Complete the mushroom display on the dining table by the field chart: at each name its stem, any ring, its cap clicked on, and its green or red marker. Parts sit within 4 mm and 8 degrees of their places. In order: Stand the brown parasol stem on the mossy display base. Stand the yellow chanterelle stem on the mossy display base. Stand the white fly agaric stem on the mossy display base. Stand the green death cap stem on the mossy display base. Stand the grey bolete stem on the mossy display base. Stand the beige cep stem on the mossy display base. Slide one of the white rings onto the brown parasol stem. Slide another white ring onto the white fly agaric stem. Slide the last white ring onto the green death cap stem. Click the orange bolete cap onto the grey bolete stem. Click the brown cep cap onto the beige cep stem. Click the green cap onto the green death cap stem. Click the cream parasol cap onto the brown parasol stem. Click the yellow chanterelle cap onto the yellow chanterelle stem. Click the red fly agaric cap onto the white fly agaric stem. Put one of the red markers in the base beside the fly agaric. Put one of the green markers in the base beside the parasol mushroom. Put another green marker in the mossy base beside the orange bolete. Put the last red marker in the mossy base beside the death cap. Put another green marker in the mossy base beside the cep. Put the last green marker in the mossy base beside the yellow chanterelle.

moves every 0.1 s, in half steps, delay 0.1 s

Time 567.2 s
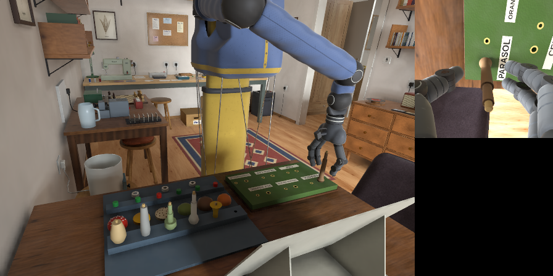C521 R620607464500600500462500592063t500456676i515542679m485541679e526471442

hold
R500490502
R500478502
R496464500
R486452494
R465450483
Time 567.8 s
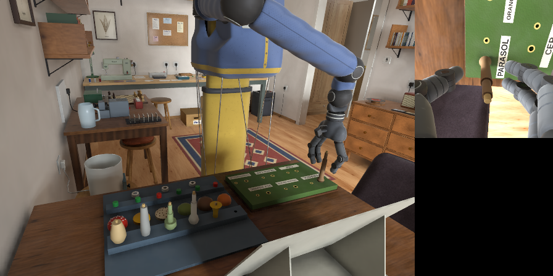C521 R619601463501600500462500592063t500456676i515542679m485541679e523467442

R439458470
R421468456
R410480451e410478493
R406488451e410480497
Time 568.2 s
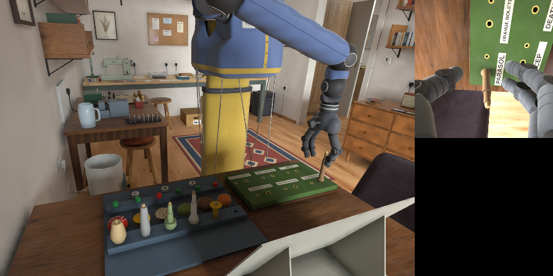C521 R605593456501600500462500592063t500456676i515542679m485541679e505461439

R408492451e408484499
R407496451e408490503
R405498453e406494507
R404492449e406486511
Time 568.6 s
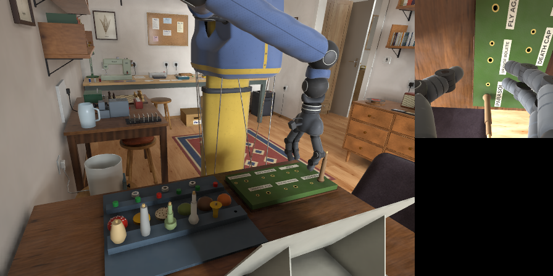C521 R585593444500600500462500592063t500456676i515542679m485541679e485457440

R405498451
R406498449
R406500451
R406498451e421492518
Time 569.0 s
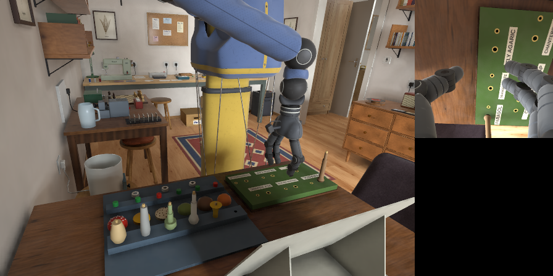C521 R563592433500600500462500592063t500456676i515542679m485541679e465456444

R406498451e423490520
R408498451e427494522
R406500451e431498524
R406500449e433498524
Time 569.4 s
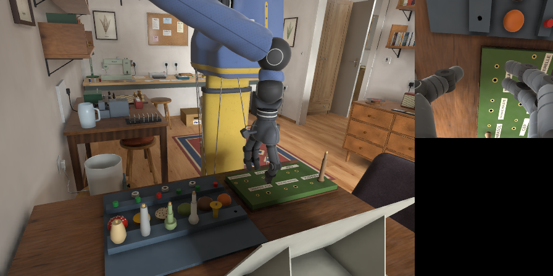C521 R543593422500600500462500592063t500456676i515542679m485541679e449454449

R406506449e441500524
R408512451
R415520455
R427528460498500500500
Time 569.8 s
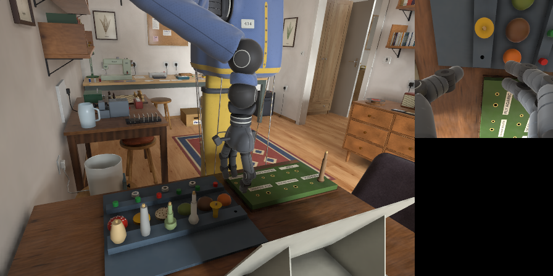C521 R522595410500600501462499592063t500456676i515542679m485541679e438455454

R447534474
R470532485
R488522494
R498512500
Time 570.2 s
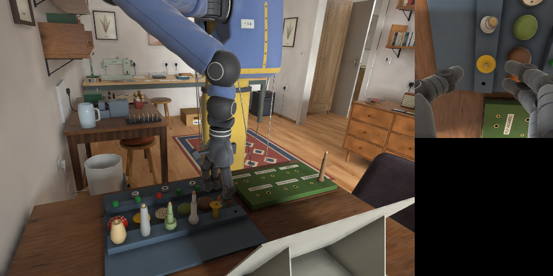C521 R512603404500600501462499592063t500456676i515542679m485541679e435458455

hold
R500498504
hold
hold
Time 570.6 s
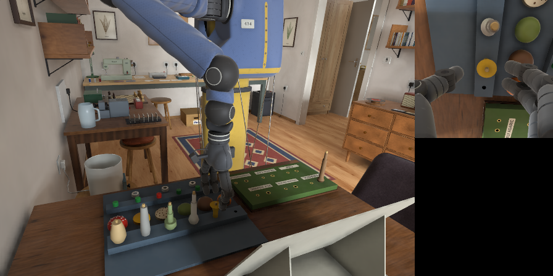C521 R512604405500600500462500592063t500456676i515542679m485541679e435459455

R502504502t500505500i500494499m500494499e508504496
R502516504e512510494
R502530504t500505500e514518494
R502540504t500505500i500495500m500495500
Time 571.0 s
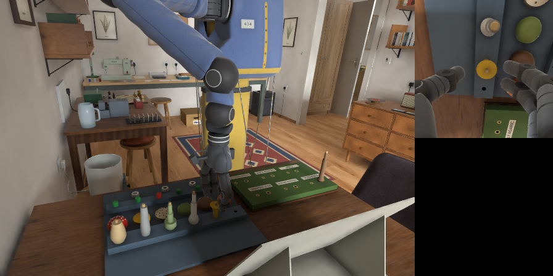C521 R512607405500600500462500592054t500460676i515537678m485537678e436460454

R502538502t500505500m500496500
R500532502t500505500i500496500m500496500
R500520502t500505500i500496500m500496500
R500512504t500505500i500496500m500496500
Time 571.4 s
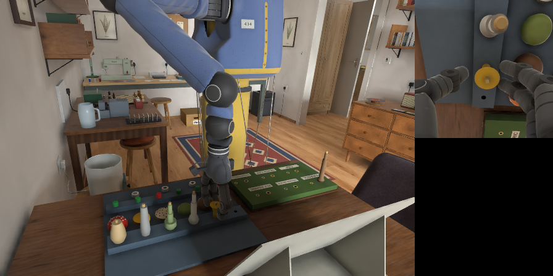C521 R512615405500600501462500592044t500466676i515533678m485532678e439464454

Rt500505500i500496500m500496500
Rt500505500i500496500m500496500
Rt500505500i500496500m500496500
Rt500504500i500496500m500496500
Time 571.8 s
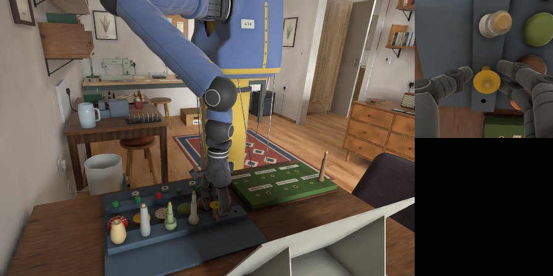C521 R512617405500600500462500592033t500472676i515528678m485527678e439465454

Rt500504500i500496500m500496500
Rt500504500i500496500m500496500
Rt500504500i500496500m500496500
Rt500504500i500496500m500496500
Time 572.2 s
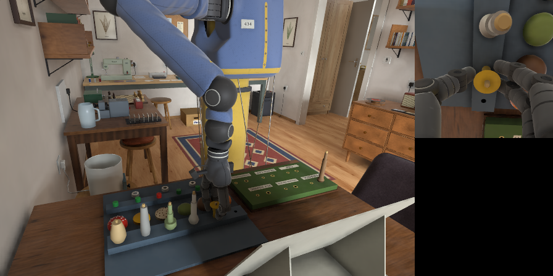C521 R512617405500600500462500592023t500477676i515523678m485523678e439465454

Rt500504500i500496500m500496500
Rt500504500i500496500m500496500
Rt500504500i500496500m500496500
Rt500504500i500496500m500496500
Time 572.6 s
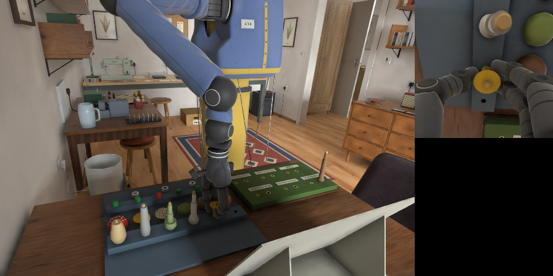C521 R512617405500600500462500592014t500482676i515519678m485518678e439465454

Rt500504500i500496500m500496500
Rt500504500i500496500m500496500
Rt500499500i500496500m500501500
Rt500502499i500499499m500499499
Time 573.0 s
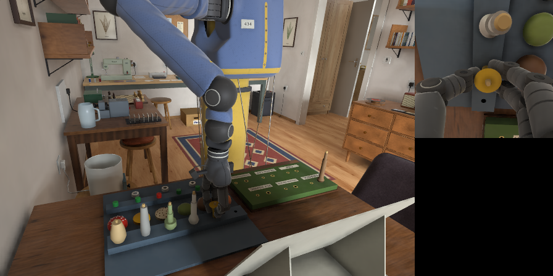C521 R512617405500600500462500592007t500485677i515515678m485515678e439465454

Rt500505498i500498499m500497499
Rt500504498i500501499m500497499
R500486502t500503499i500499500
R500474502
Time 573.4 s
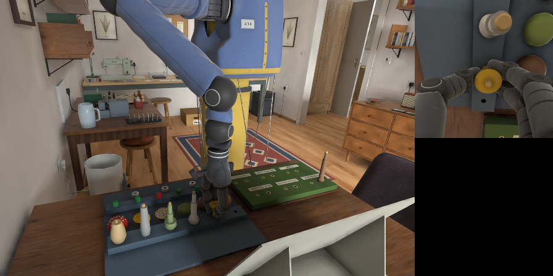C521 R512616405500600500462500592006t500487676i515515677m485515678e438464454

R502460502m500497499
R504452508
R513446522e490474504
R523448539i500498499e494476502
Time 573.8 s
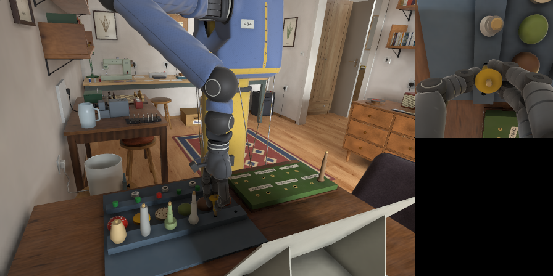C521 R512608405500600500462500592006t500486676i515514678m485515678e435460455

R538456563t500503499e498484500
R550466581m500496499e506492496
R553480590e514500492
R557484594i500498499
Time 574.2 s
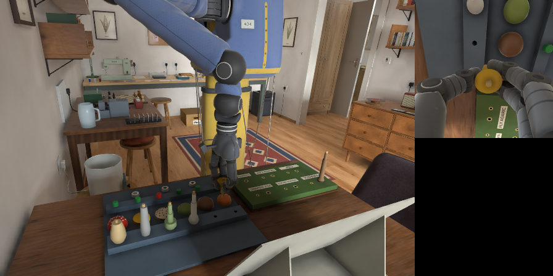C521 R521600419500600499462501592006t500486676i515514678m485515678e435456455

R557492594t500504499
R557496594
R557500594e540510483
R555508594
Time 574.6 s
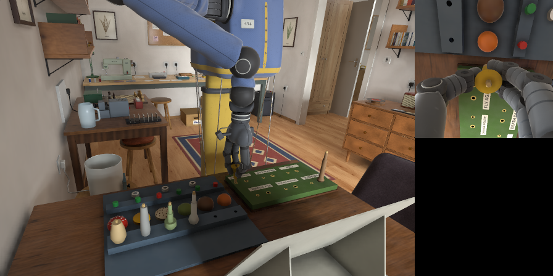C521 R533599439500600499462501592005t500487676i515514677m485515678e442458452

R553518588
R546528579
R534536557
R519538533
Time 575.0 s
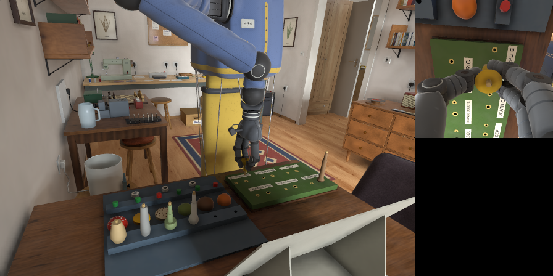C521 R544604457500600499461501592005t500487676i515514677m485515678e451464448

R506530516
R502518506
R500508504500500500500
hold
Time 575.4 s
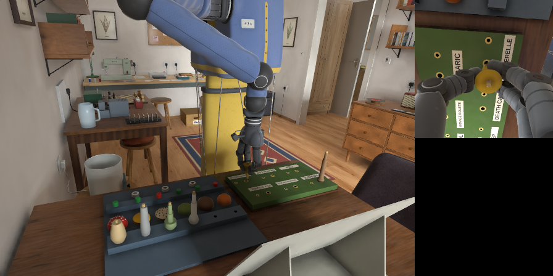C521 R545611459500600500461500592005t500487676i515514677m485515678e453468448

hold
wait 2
R502496500
hold
hold
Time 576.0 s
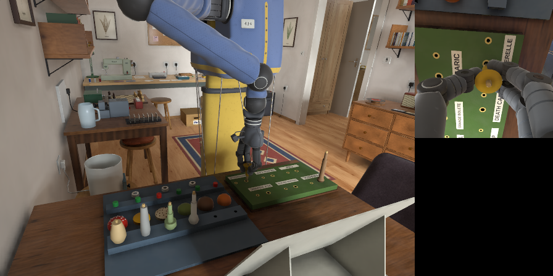C521 R545611459500600500461500592005t500487676i515514677m485515678e453468448

hold
R500498502502500502500
R498500502504500504500
R498504502504500504500e512496496
R500506502e510502498
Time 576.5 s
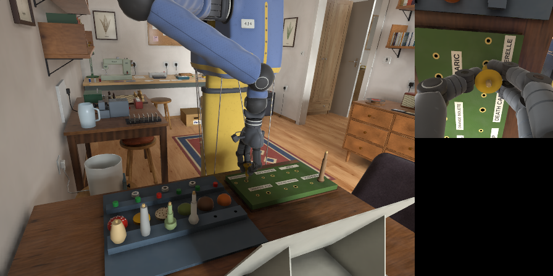C521 R545611459499600502461498592005t500487676i515514677m485515678e455468447

R502506502500500502500
R500506504
R500506502
R500506502m500495499
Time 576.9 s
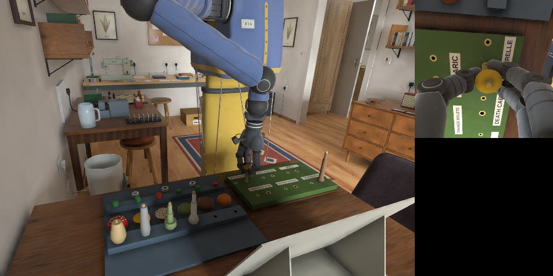C521 R545613459497600502462497592005t500487676i515514677m485515678e456469447

R502506502
R502506502
R502506502
R500506502
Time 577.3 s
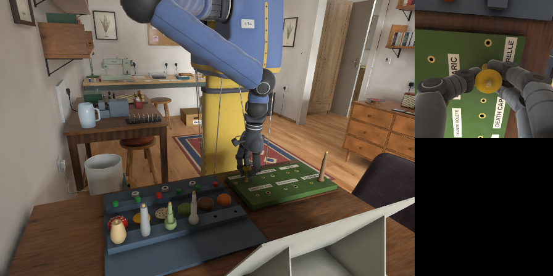C521 R545615459497600502462497592005t500487676i515514677m485514678e457470447

R500506502
R500506502
R502504504
R502502504
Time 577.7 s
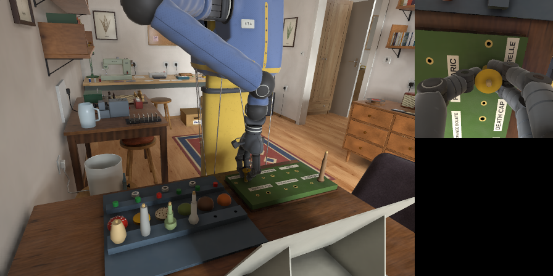C521 R545617459497600502462497592005t500487676i515514677m485514678e457471447

hold
hold
R500496502
Rt500502499i500499500m500498499
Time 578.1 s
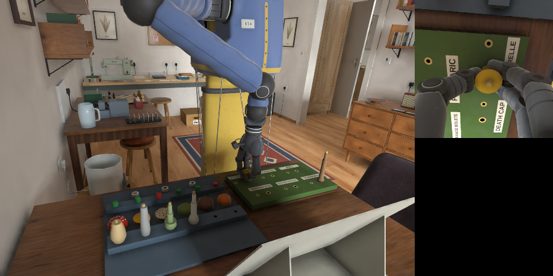C521 R545617459497600502462497592005t500487676i515514677m485514678e457471447

Rt500501500i500499500m500499500
Rt500498500i500502500m500502500
Rt500497500i500503500m500503500
Rt500496500i500504500m500504500
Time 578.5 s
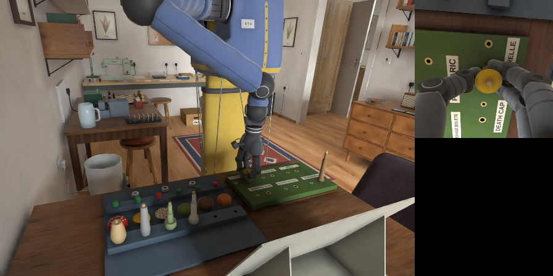C521 R545617459497600502462497592007t500486676i515515678m485516679e457471447

Rt500491500i500509500m500508500
Rt500484500i500516500m500515499
Rt500484500i500515500m500515499
Ri500510500m500510500
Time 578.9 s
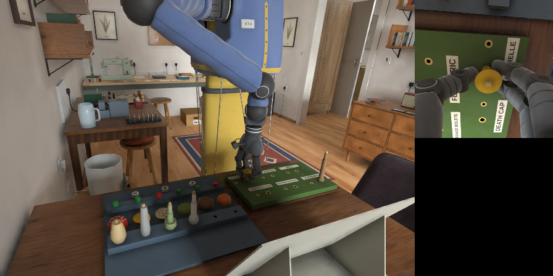C521 R545617459497600502462497592031t500473677i515527678m485526678e457471447

Rt500495500
Rt500498500
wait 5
R500496502
hold
R502488502
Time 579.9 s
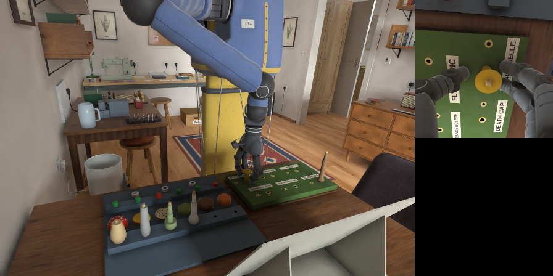C521 R545617459497600502462497592046t500465677i515534678m485533678e457471447

R502476504
R502458502
R500440500e484460500
R492428490
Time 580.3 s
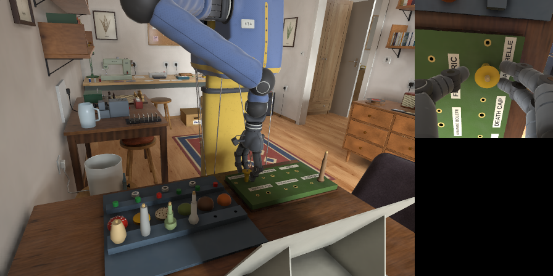C521 R545611459498600502461497592046t500465677i515534678m485533678e455466447

R477428473500500500500
R461436453
R448446438500500500500
R440454428e437468528
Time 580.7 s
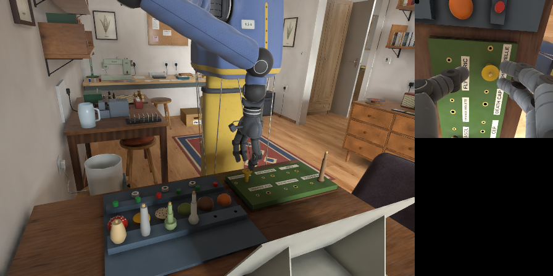C521 R538596451498600502461498592046t500465677i515534678m485533678e443457451

R438462424e439472528
R438468420498500500500e445476528
R436472420e447484528
R436472422498500500500e455484525
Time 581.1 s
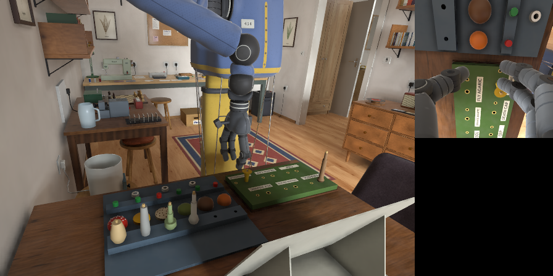C521 R524589434499600501461498592046t500465677i515534678m485533678e431451457

R436474422498500500500e461488523
R436478418498500500500e469490519
R436480418498500500500e476494515
R436486420e478494513
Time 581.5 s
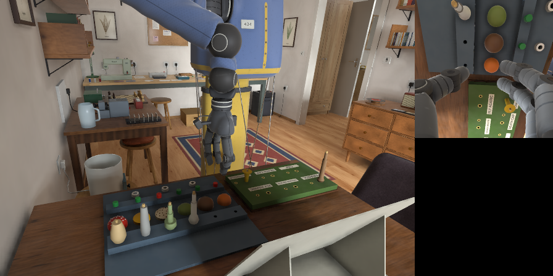C521 R510584416500600501461499592046t500465677i515534678m485533678e424449462

R438498424496500500500e486506508
R446510434e496506502
R463522455e506514496
R479524475e504518496
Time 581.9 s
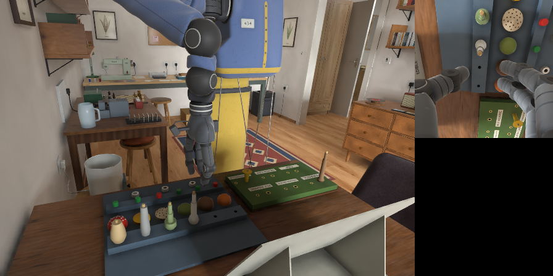C521 R497585400500600501461499592046t500465677i515534678m485533678e423449462

R492520490e504514496
R498510500498500500500
hold
R500498504
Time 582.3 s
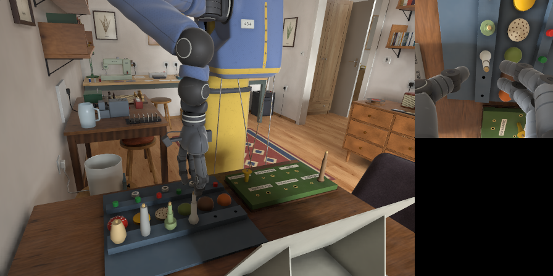C521 R495590398500600500461500592046t500465677i515534678m485533678e423451462

hold
hold
R502506504t500505500i500496500m500495500
R502518504
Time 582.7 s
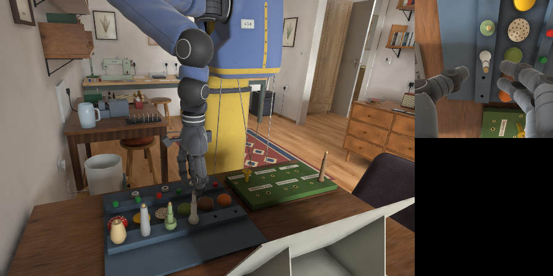C521 R495591398500600500461500592044t500466677i515533678m485532678e423451462

R500532504t500505500i500496500m500495500
R500544502t500505500i500496500m500495500
R500554502t500505500i500496500m500495500
R502554502t500505500i500496500m500495500
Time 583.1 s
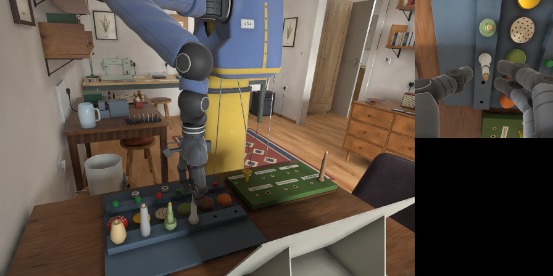C521 R494600398500600500461500592031t500473677i515528678m485526678e426456460

R502546504t500505500i500496500m500495500
R500534504t500505500i500496500m500495500e514520492
R500522504t500505500i500496500m500495500e512510494
R502510502t500505500i500496500m500495500
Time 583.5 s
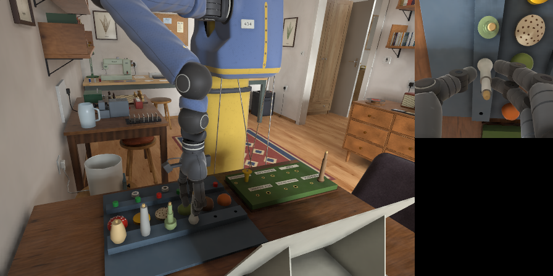C521 R495609398500600500461500592020t500479676i515523678m485520678e428460459

R500504502t500505500i500496500m500495500
Rt500505500i500496500m500495500
Rt500505500i500496500m500495500
Rt500499500i500496501m500499500
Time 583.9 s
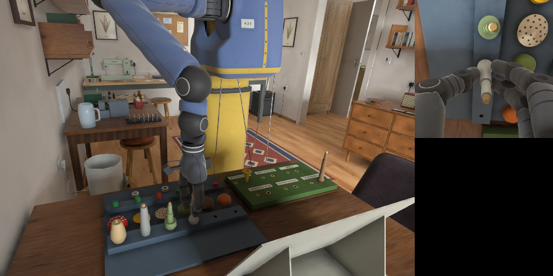C521 R495610398500600500461500592011t500484677i515519678m485516679e428460459

Rt500499500i500496501
Ri500495500m500500499
Ri500494500
Ri500494500
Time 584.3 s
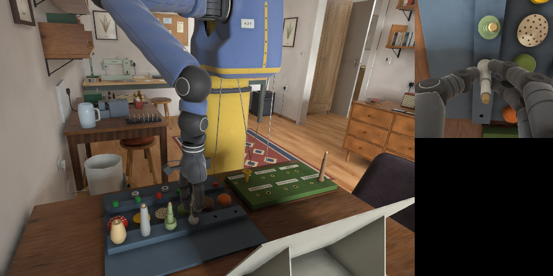C521 R495610398500600500461500592010t500483677i515513678m485516678e428460459

Ri500495500
R502494504t500502499i500499499m500498499
R502486504t500505498i500498498m500496499
R502472502t500504499i500499499m500497499
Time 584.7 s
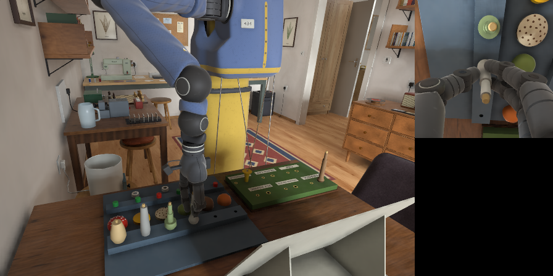C521 R495609398500600500461500592007t500484676i515510678m485516678e428460459

R502458502
R504450506m500497499
R520448515
R543450527
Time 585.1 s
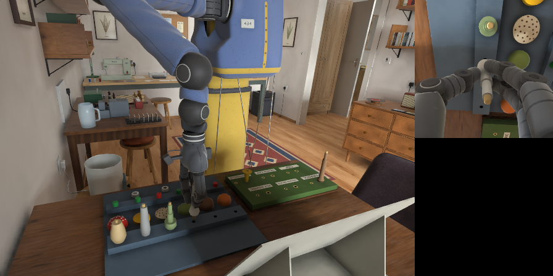C521 R496600399500600500461500592006t500485677i515509678m485516678e426456460

R569458542
R586470556t500503499i500499500m500496499
R592478559e541492477
R594484559e549492473
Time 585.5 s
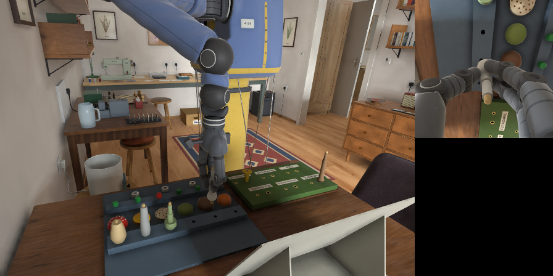C521 R513593409500600499461501592005t500485677i515509678m485516678e431453457

R594488561502500500500e551500472
R594492563e555506472
R594498561e559512472
R594498559e563510472
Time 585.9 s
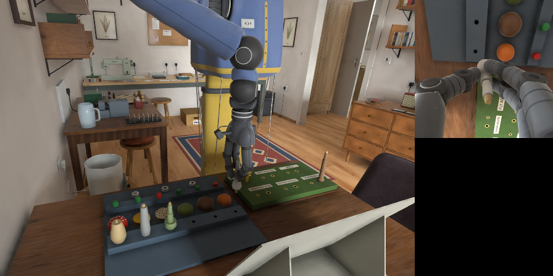C521 R533592422500600499461500592005t500485677i515509678m485516678e443454451

R594502561
R594506559
R590518557
R582526554e575526478
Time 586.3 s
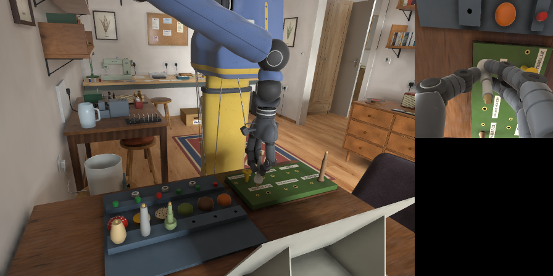C521 R554595434500600500461500592005t500485677i515509678m485516678e459457445

R557536540
R537536525
R516530512
R504520504
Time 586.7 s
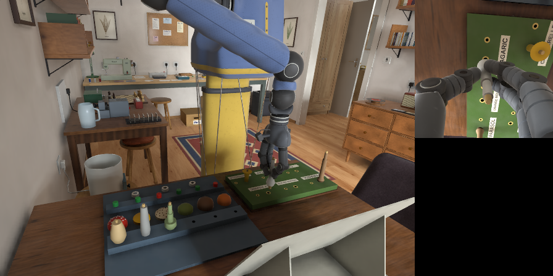C521 R563603440500600500461500592005t500485677i515509678m485516678e469462443

R500508502500500500500
hold
hold
hold
R498498502
